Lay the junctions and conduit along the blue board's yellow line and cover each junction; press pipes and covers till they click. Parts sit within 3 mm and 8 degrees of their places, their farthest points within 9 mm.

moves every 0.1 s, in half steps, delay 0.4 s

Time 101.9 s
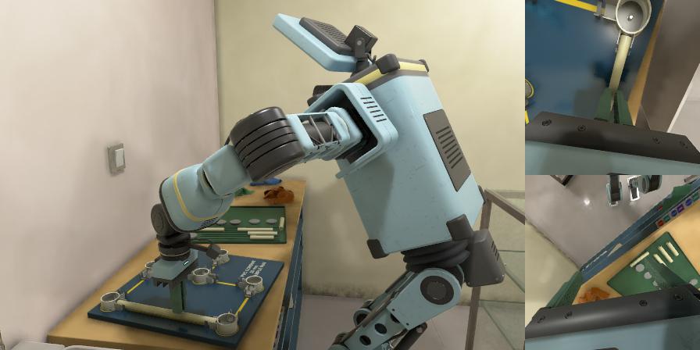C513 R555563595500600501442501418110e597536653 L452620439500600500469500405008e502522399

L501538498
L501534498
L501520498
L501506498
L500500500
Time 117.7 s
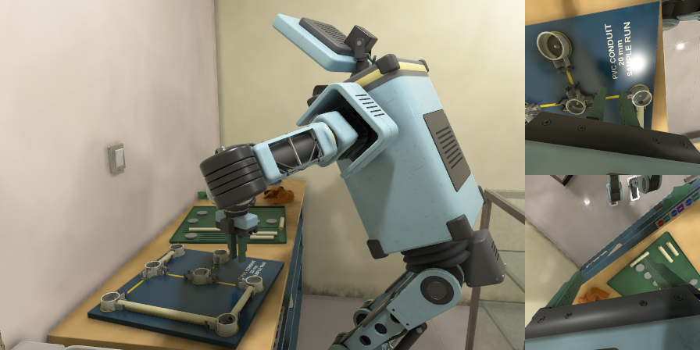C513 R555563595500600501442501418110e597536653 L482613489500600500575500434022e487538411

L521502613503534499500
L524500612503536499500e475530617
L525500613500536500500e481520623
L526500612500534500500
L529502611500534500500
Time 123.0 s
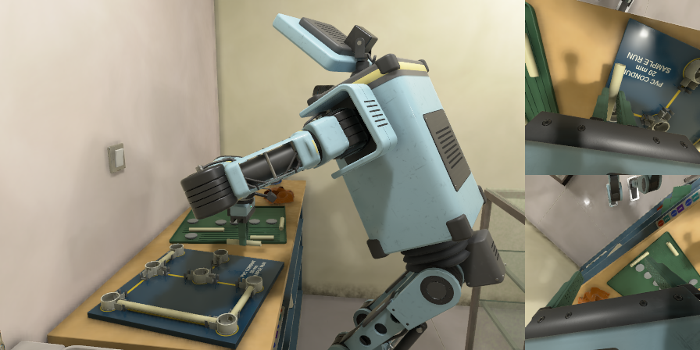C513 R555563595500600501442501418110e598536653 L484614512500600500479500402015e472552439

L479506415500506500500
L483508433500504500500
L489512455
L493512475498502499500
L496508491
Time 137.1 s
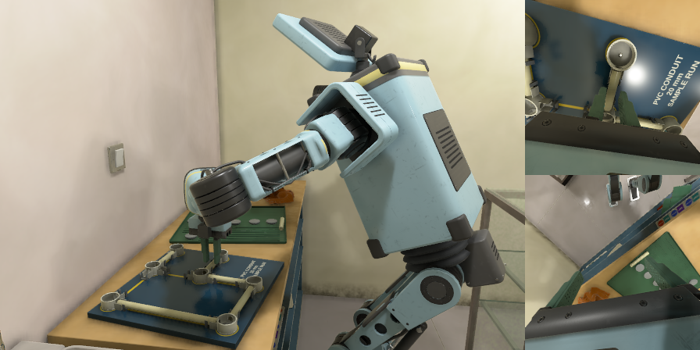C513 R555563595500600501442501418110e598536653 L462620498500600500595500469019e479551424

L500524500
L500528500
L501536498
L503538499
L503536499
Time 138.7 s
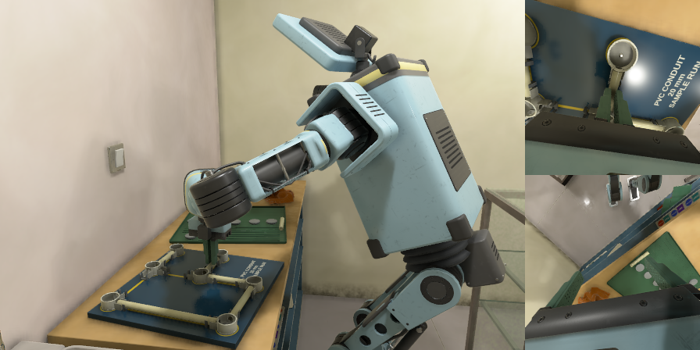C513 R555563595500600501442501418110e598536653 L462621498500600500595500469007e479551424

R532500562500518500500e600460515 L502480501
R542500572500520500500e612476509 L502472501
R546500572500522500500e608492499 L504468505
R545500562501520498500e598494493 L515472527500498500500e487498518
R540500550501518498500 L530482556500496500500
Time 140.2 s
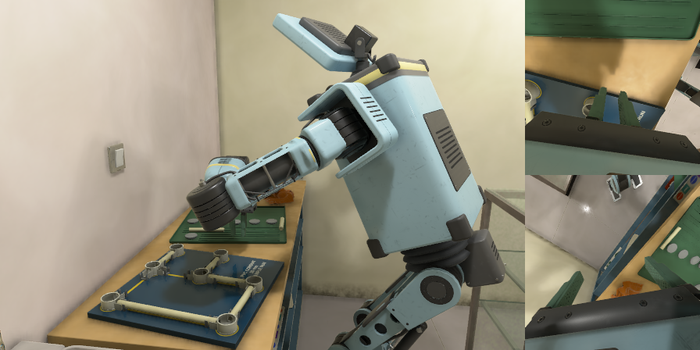C513 R571563620500600500422500437110e637528654 L481613531500600500597500476022e472563452

L553500592502492501500e516502601
L553500592502492501500e515488598
L552500591502494501500e524490599
L552502591500494500500
L552504591500494500500
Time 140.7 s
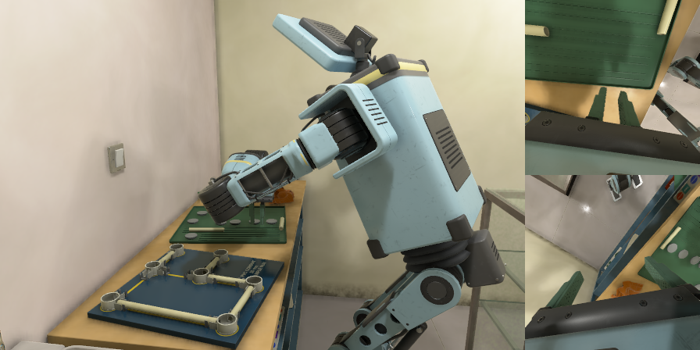C513 R571563620500600500422500437110e637528654 L496613556500600499599500483022e474569480

L551510589503494499500
L543520575503496499500
L532528557500496500500
L520530534
L508524514
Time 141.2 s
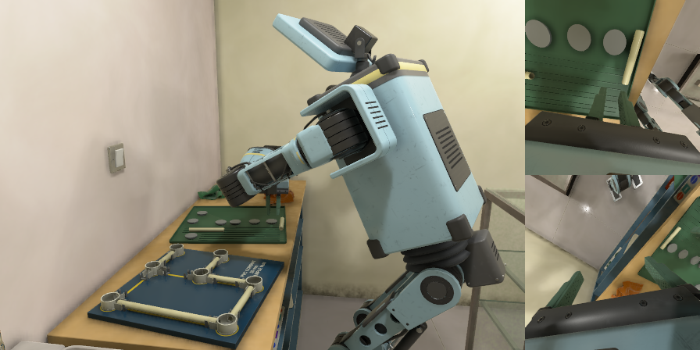C513 R571563620501600500422500437110e637528654 L510614580500600499599500489022e482567506

L502514501502500501500
L500504500
hold
hold
hold
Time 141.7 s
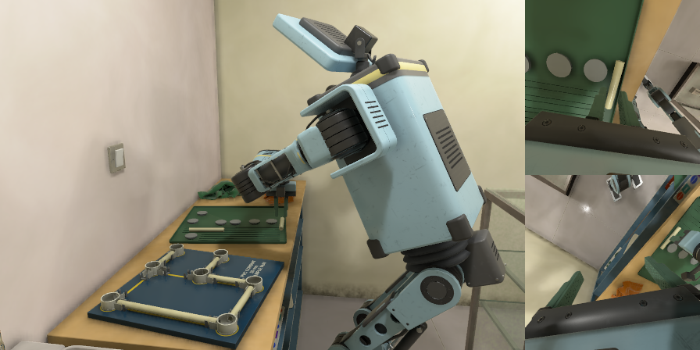C513 R571563620500600500422500437110e637528654 L516620591500600499600500492022e491568518

L503510499
L504520500
L504526500500502500500
L502526501
L500522500
L498514499
L500506500
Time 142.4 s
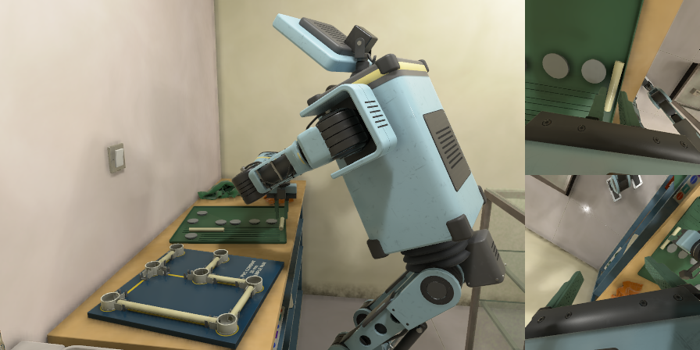C513 R571563620500600500422500437110e637528654 L517622591500600500600500492022e492569518

hold
hold
L500500500500500500484
hold
hold
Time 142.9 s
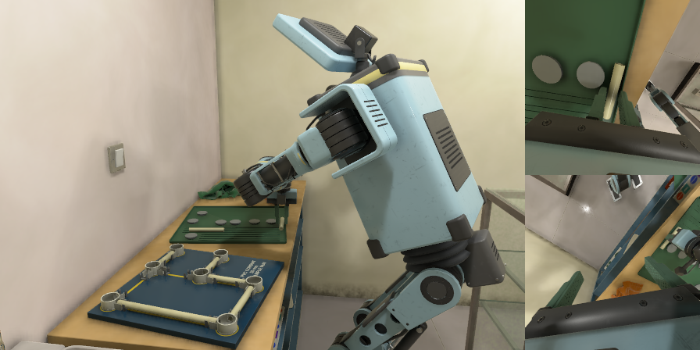C513 R571563620500600500422500437110e637528654 L517627591500600500600500491022e493571518

hold
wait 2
L500488500
L498472499500502500500
L493452489500512500500
L482444476500524500500
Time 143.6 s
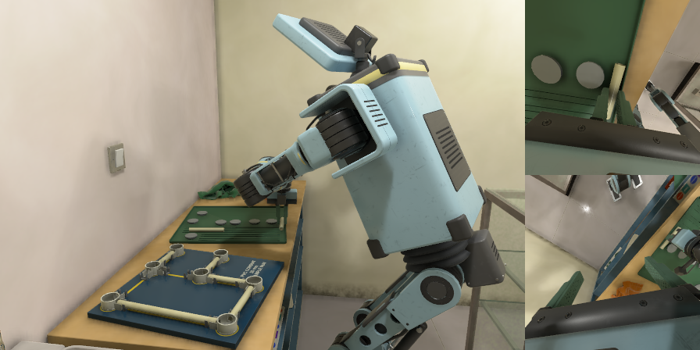C513 R571563620500600500422500437110e637528654 L517627591500600500600500491015e493571518

L464452454499532497500
L451468436498534499500
L444482425498536499500
L443494422498538499500
L441500421498538499500
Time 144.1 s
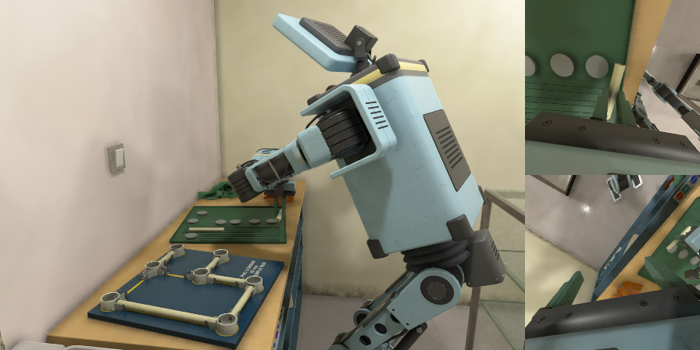C513 R571563620500600500422500437110e637528654 L514617588499600501598501479015e488567516

L440500423500536500500
L442500424500536500500
L443500422498538499500
L441500421498538499500
L441500421498536499500
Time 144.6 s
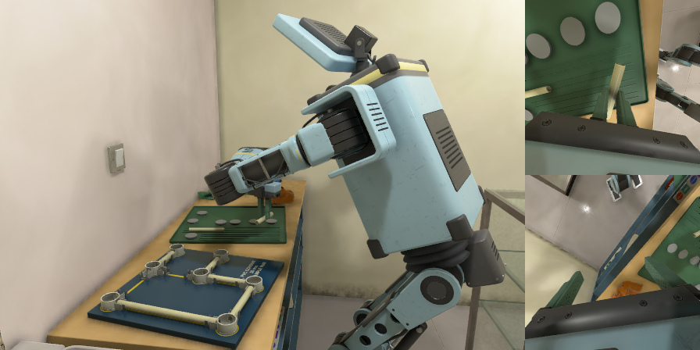C513 R571563620500600500422500437110e637528654 L499613567500600500585500447015e475563497

L443500422500536500500
L443500422500538500500
L442500424498538499500
L440500423498538499500
L440500423498536499500
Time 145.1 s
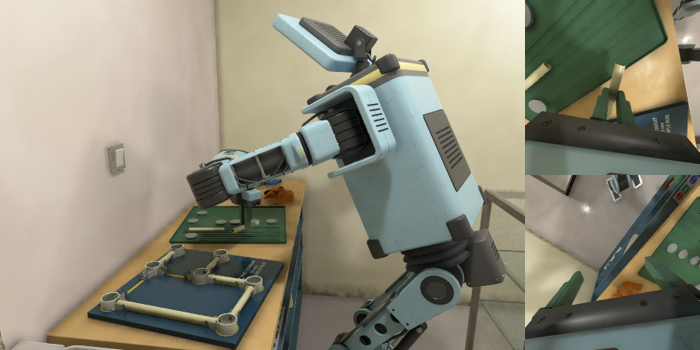C513 R571563620500600500422500437110e637528654 L483613546500600500562500421015e468558473

L443500422500536500500
L443500422500538500500
L443500422500538500500
L441500421498538499500
L441500421498538499500
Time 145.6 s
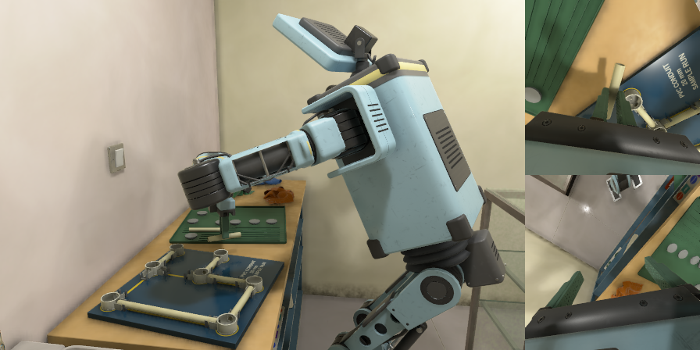C513 R571563620500600500422500437110e637528654 L469613528500600500535500406015e468551451

L443500422500538500500
L444502425500536500500
L448504429500534500500
L454508439500530500500
L469510457500522500500
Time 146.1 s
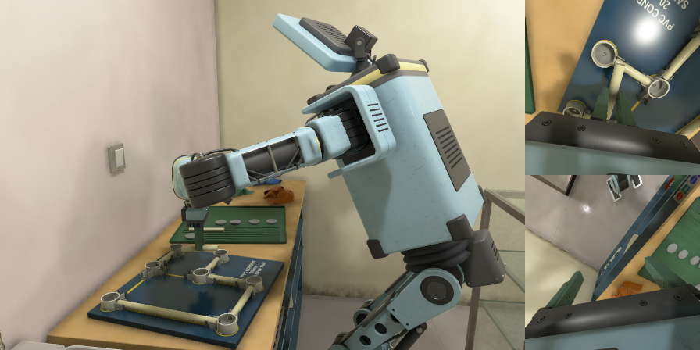C513 R571563620500600500422500437110e637528654 L451613505500600500497500400015e472545433

L483510477498514499500
L492506491
hold
hold
L502500501
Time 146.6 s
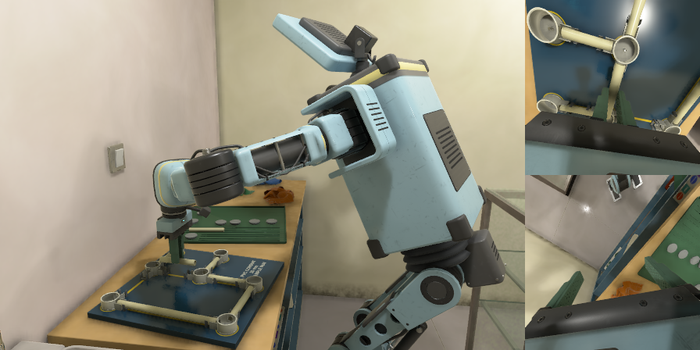C513 R571563620500600500422500437110e637528654 L440615489500600500471500404015e477541424

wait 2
L502506501
L501512503
L501518503
L499522502
L500524500
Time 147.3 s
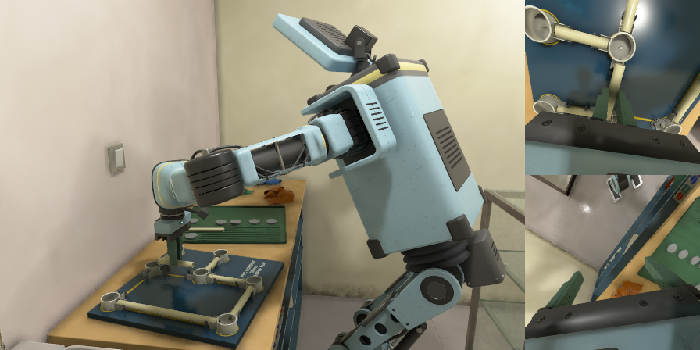C513 R571563620500600500422500437110e637528654 L439616489500600500470500405015e477541424

L500524500
L500518500
L500510500502500501510
L500504500500500500508
hold
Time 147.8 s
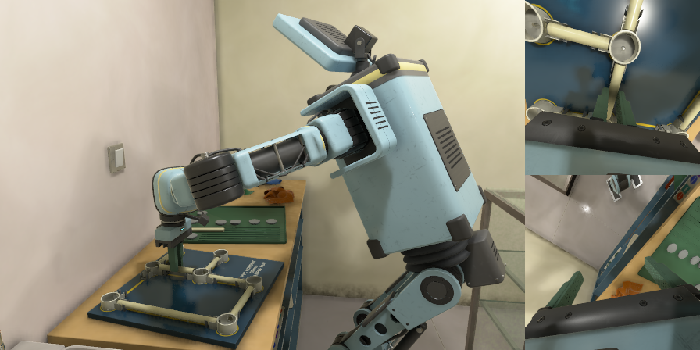C513 R571563620500600500422500437110e637528654 L439621489500600500470500405015e476543425

hold
L500496500
L500486500
L500480500
L500484500
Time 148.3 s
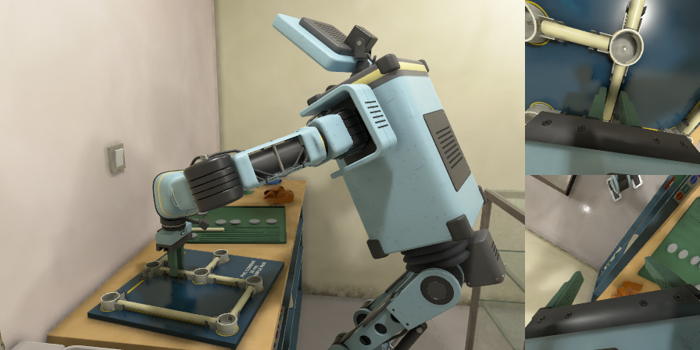C513 R571563620500600500422500437110e637528654 L439623489500600500470500405023e476544426

hold
hold
L500500500500500500486
hold
hold
